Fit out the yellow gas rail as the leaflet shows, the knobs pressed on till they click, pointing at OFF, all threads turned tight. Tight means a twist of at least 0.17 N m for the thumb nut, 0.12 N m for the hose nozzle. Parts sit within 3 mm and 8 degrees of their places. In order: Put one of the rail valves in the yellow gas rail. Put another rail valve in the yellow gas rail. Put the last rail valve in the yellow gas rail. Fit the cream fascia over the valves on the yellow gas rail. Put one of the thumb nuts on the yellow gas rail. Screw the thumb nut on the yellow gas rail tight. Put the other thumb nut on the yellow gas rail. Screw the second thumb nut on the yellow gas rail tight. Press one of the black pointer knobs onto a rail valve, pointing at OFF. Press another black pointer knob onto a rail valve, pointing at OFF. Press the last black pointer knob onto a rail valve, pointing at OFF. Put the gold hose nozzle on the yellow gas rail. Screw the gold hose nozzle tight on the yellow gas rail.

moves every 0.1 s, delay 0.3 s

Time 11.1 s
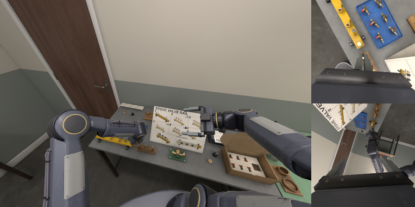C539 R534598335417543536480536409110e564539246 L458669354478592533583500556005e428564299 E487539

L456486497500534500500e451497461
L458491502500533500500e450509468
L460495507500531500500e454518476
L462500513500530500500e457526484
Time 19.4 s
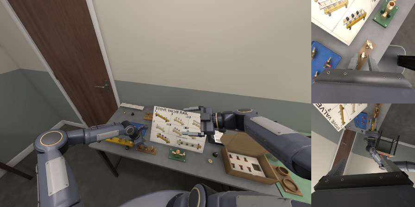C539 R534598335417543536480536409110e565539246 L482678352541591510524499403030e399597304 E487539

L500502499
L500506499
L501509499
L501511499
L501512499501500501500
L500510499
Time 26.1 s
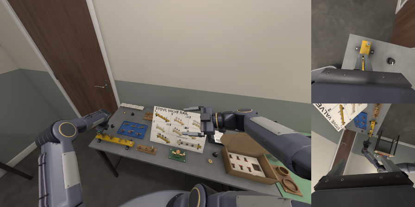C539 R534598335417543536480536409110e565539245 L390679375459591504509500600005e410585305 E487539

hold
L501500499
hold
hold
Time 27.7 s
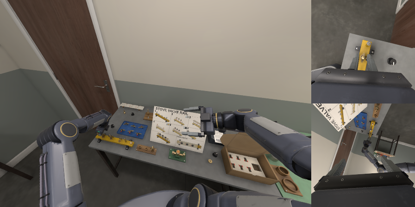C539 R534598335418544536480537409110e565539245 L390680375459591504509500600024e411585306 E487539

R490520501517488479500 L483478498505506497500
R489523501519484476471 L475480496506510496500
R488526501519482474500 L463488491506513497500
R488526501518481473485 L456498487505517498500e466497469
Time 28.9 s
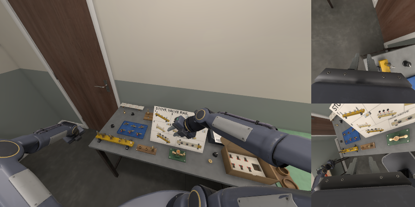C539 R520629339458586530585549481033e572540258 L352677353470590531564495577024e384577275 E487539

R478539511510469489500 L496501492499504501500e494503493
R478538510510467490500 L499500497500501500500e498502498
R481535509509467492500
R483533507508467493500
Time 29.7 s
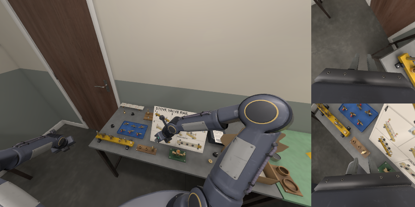C539 R502660347462591519567513573030e572553305 L346680346470590533573499568024e381578268 E487539

R490525502506477499500e501529528
R493521502504483499500e499523521
R496515501503490499500e498516514
R499509500502496500500e498508508
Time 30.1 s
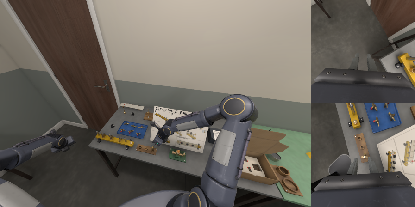C539 R496672348459591511534504594030e573567320 L346680346470590533573499568024e381578268 E487539

R500504499
R500500499500500500500
R501499499
hold
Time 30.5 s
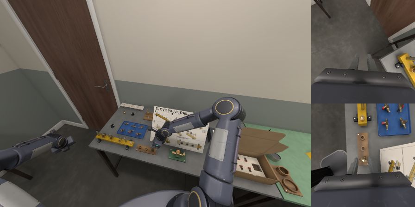C539 R494678349459591509521500598030e572571324 L346680346470590533573499568024e380578268 E487539

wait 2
R501499499
L502499499
R501499499
L501498500
R501499499
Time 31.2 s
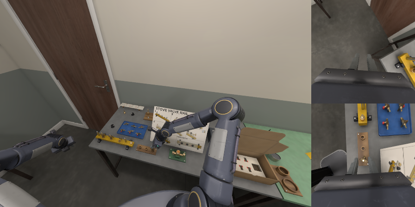C539 R494678349459591509521500598030e572571324 L346680346470590533573499568024e381578268 E487539

hold
R501501499
R501503499
R501506499
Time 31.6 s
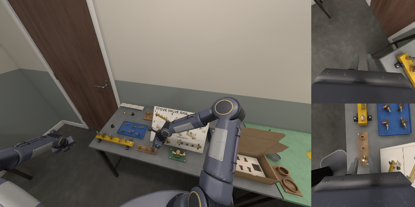C539 R494678349459591509521500598030e572571324 L346680346470590533573499568024e381578268 E487539

R501509499
R500511499
R500512499
R501510499
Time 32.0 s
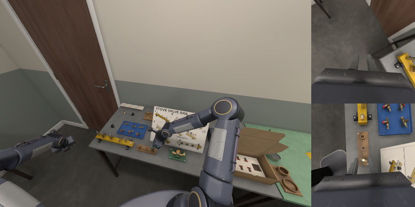C539 R494680349459591509521500598030e571572325 L346680346470590533573499568024e381578268 E487539

R501508499
R501504500 L501499499
hold
hold
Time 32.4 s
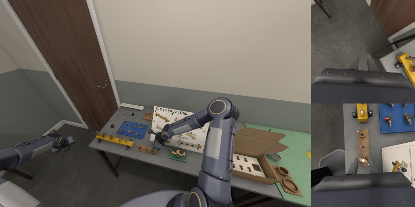C539 R494685349459591509521500598030e569574327 L346680346470590533573499568024e381578268 E487539

R500499499500500500470
hold
hold
hold
hold
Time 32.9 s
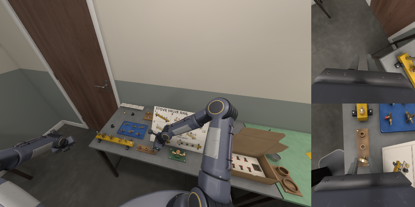C539 R494686349459591508521500598030e568574328 L346680346470590533573499568024e381578268 E487539

hold
hold
hold
hold
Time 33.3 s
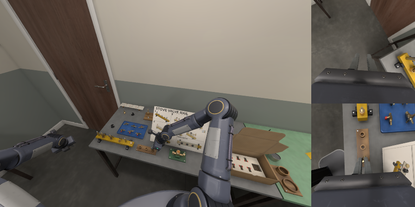C539 R494686349459591508521500598005e568574328 L346680346470590533573499568024e381578268 E487539

hold
R501496499
R501492499
R501487499
R499482499
R494477500500503501500
R487474502500506501500
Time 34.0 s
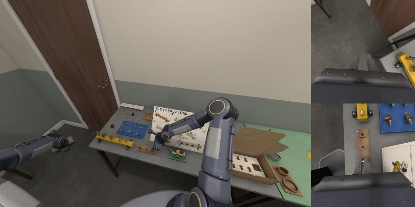C539 R494683349459591509521500598005e570573326 L346680346470590533573499568024e381578268 E487539

R477474504500510500500
R468474506500514500500
R459476507501518500500
R451478507501521500500e444482491
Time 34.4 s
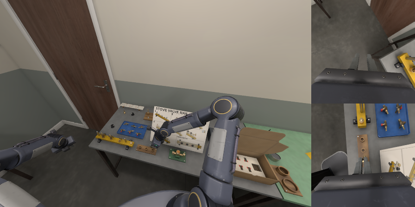C539 R490674350459591511527501596005e566566322 L346680346470590533573499568024e380578268 E487539

R448482505500522500500
R448486503500523500500
R447490502501524500500
R447495501501525500500
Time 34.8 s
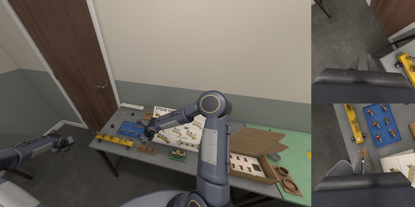C539 R471664353464591522552500585005e544558318 L346680346470590533573499568024e381578268 E487539

R450502506500526501500
R456508512500526501500
R462514518500526501500
R467519521501526500500
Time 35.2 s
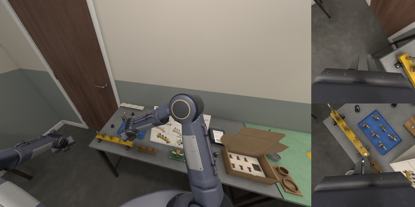C539 R448661354475591534580499561005e517559312 L346680346470590533573499568024e381578268 E487539

R476520519501521500500
R485518515501515501500
R492513509500509501500
R497509504500505500500
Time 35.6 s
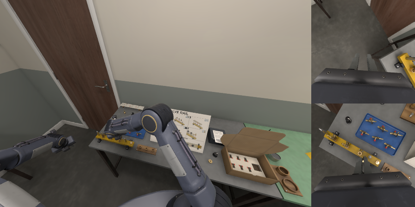C539 R432668362490591541597499526005e496573311 L346680346470590533573499568024e381577268 E487539

hold
R501500500
hold
hold
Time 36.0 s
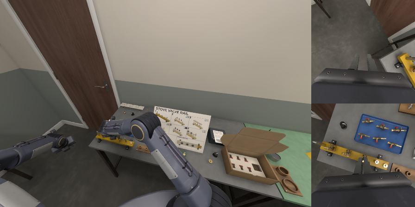C539 R428674366495591542599499514005e492580311 L346680346470590533573499568024e381577268 E487539

R502500499
R502501499
R502502499500499501500
R501503499
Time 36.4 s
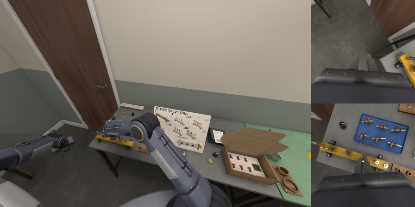C539 R428674366495591542599499514005e492580311 L346680346470590533573499568024e381577268 E487539

R501504500
R502504499
R502504499
R501504499
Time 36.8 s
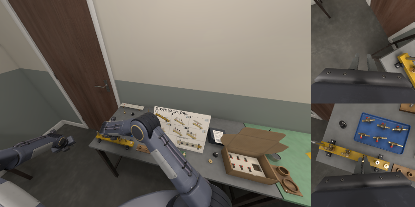C539 R428676366494591542599500515005e491580312 L346680346470590533573499568024e381577268 E487539

R501504499
R501504499
R501504499
R501504500
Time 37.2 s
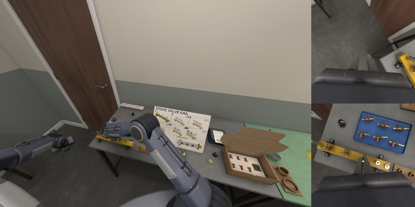C539 R428678366494591542599500515005e491581312 L346680346470590533573499568024e381577268 E487539

R501503500
hold
R502500499
hold
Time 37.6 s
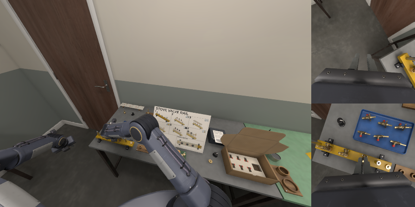C539 R428680366494591542599500515005e490582312 L346680346470590533573499568024e381577268 E487539

hold
R501500499500500500519
hold
hold
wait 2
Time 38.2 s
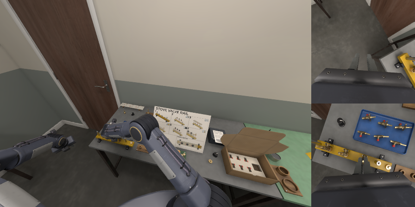C539 R428680366493590542599500515005e490582312 L346680346470590533573499568024e381577268 E487539

hold
hold
hold
R502496499e503500503 L506496496499501500500
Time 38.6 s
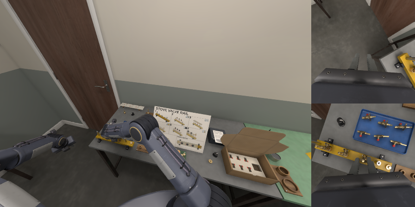C539 R428680366494591542599500515024e490582312 L346680346470590533573499568024e381577268 E487539

R502491499500500500508 L513492492499502500500
R504484497500499501500 L523488488499503500500
R508479495499498503527 L532487483498504499500
R516474492498496504500 L542485479498505498500
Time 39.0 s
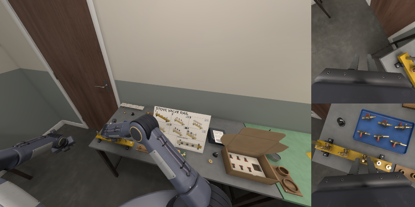C539 R429678366494591542599500515024e491581312 L349679345471590533574500567024e382575267 E487539

R525470489497495505523 L551485477498505498500
R536470486497495506500 L557487475498505499500e520474488
R546474485497495505507 L558491475498506499500
R554479485498496502500 L557494475498507498500
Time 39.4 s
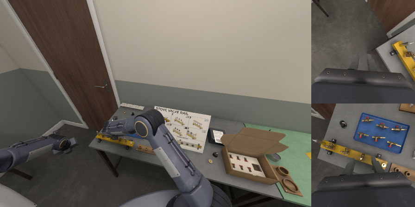C539 R433669364488591540598505519057e502570312 L363673338474591532578500562024e390564262 E487539

R559483486499497499500 L556497475498507498500
R561486488 L548499477498507499500
R563487489500500497500e547479487 L541500481498507500500
R562488488500500496500e546482485 L529500487499505500500
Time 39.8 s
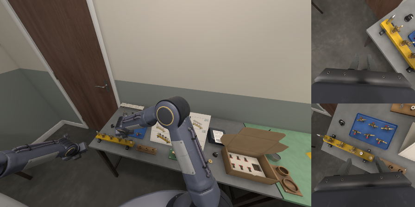C539 R456658357480591536596511526072e522554309 L390670326480593532584500554024e398554258 E487539

R563487489500500496500e545484480 L518500491500503499500
R563486491500500497500 L509500495
R562486493499501497500
R563485496499502497500
